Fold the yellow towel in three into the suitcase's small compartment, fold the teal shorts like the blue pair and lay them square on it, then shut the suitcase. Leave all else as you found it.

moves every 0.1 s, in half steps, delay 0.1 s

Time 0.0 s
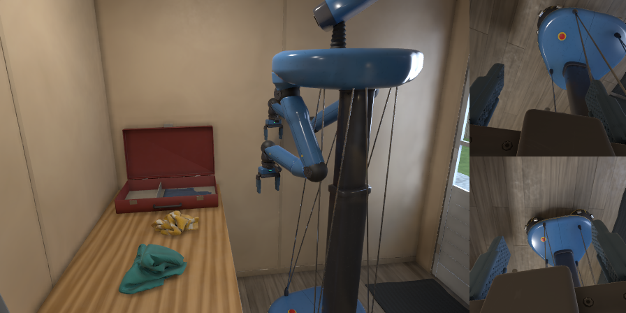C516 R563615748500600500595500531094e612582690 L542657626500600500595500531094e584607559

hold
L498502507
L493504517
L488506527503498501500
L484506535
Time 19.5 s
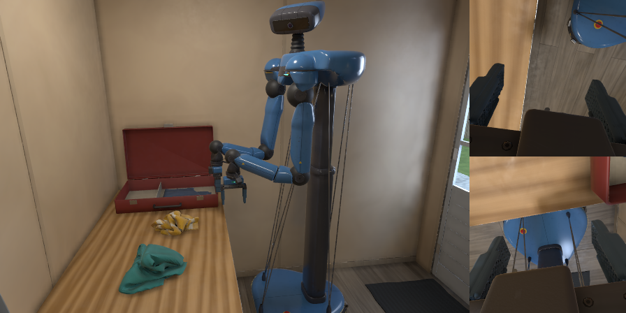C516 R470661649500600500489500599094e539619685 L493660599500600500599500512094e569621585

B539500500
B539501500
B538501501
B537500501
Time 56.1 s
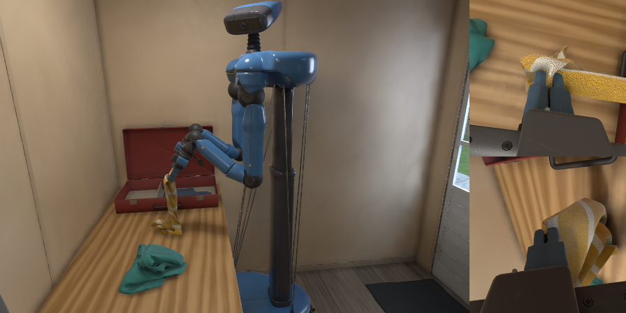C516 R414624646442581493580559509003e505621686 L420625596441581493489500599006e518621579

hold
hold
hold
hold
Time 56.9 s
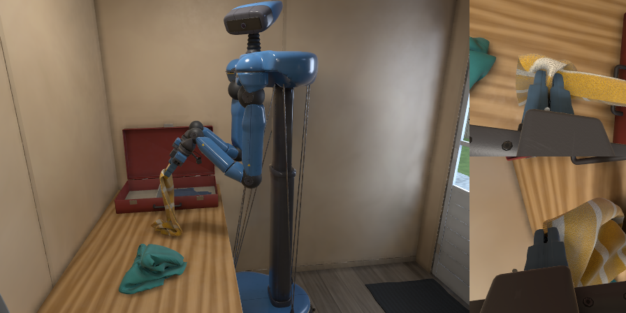C516 R413621646438578493577563509003e505621686 L418621596438578493489500599006e517621579

hold
hold
hold
hold
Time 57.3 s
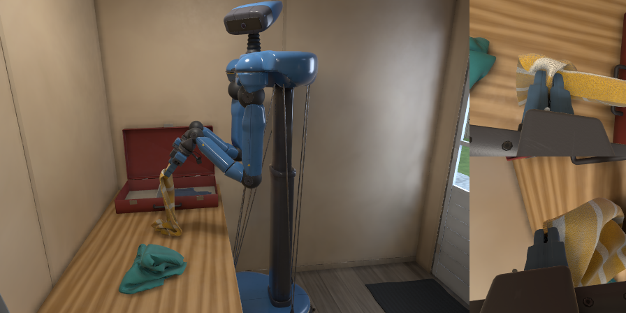C516 R413621646438578493577563509003e505621686 L418621596438578493489500599006e517621579

hold
hold
hold
hold
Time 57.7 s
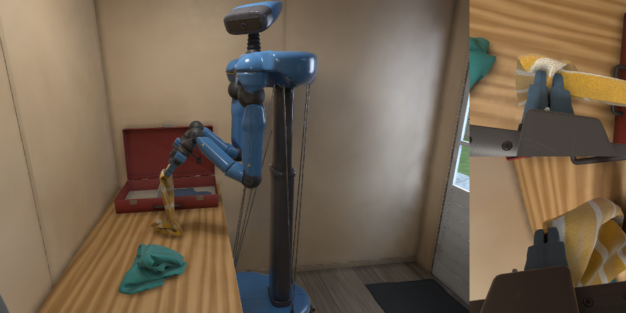C516 R413621646438578493577563509003e505621686 L418621596438578493489500599006e517621579

hold
hold
hold
hold
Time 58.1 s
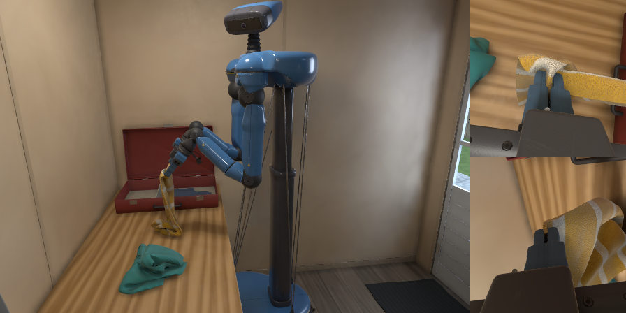C516 R413621646438578493577563509003e505621686 L418621596438578493489500599006e517621579

R484468497499500511500 L484466497497500511500
R468436494497500524500 L468434492497500524500
R461424492497500528500 L463424491498500526500
R463424491499500528500 L465424490496498527500
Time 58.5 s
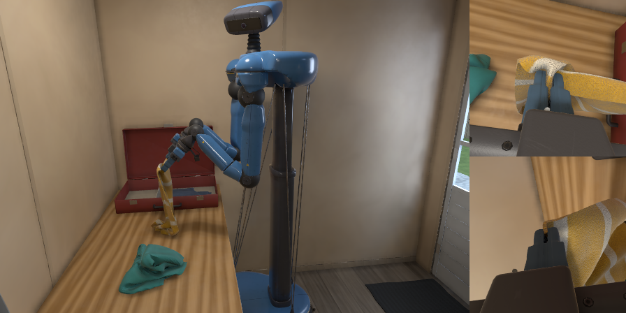C516 R407610645428569492568573508002e501620684 L413610595428569492489500599006e514621581

R467422494499500528500 L465422490497498528500
R469422495496500527500 L468422494497500528500
R471422495495500525500 L473422494497500524500
R475422495497500524500 L475422494497500522500
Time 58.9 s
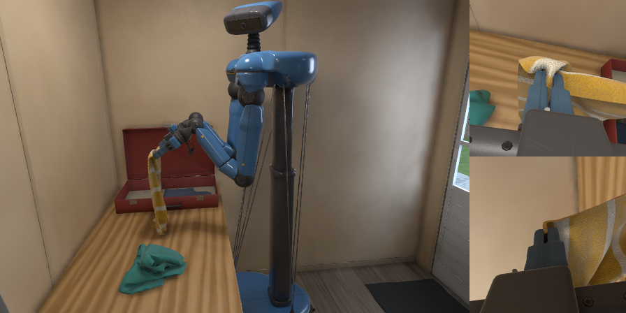C516 R400593643416553490553585506002e495620680 L406593593416553490489500599006e507620583

R478422497498500520500 L477422493498500520500
R478422497499500515500 L479424494499500515500
R480424496498502513500 L480426496498500513500
R482426497500502513500 L482424497498500513500
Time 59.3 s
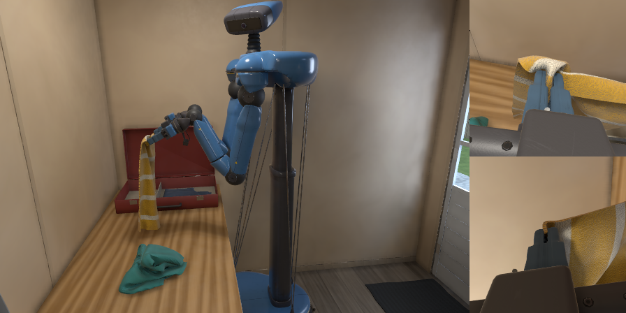C516 R395575642410542489541591505002e486617673 L401576592410542490489500599006e496618586

R485430499500500513500 L484428497498498513500
R487434498500500513500 L487434498499498511500
R489440499499500511500 L491442499499500509500
R492448501499500509500 L493448498499500509500
